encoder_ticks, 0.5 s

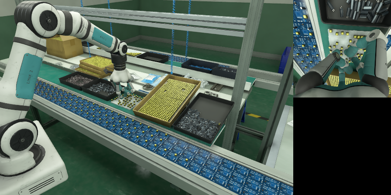R joints -20 25 96 0 59 56, 576 193 41, -1 -1 -100, 81 -58 0, 30, tips 0 28 100, 26 -9 109, 8 11 147, -16 21 108, -14 -4 147. Torso joints 471. Base. Camera 77 -656 565, 54 69 -49, 78 -62 -2
1815,2335,3145,2046,2715,2685,30,0,28,100,26,-9,109,8,11,147,-16,21,108,-14,-4,147,471,0,0,2048

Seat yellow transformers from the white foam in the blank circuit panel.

1817,2336,3151,2048,2705,2682,30,0,28,100,26,-9,109,8,11,147,-16,22,108,-14,-4,147,471,0,0,2048
